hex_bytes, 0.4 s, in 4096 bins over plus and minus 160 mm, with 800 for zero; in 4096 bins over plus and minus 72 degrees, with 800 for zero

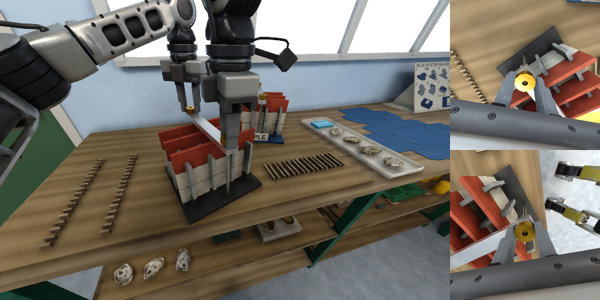R 7 153 257, 0 100 0, 28 0 -96, 31. L -100 153 426, 0 100 0, 96 0 -29, 31. Base. Head 10 36. Camera 1213, 0 58 81, 100 0 0

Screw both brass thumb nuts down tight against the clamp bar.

8008037F48008007FB8BF8017FE7E68017FF7F58C0800800800800800
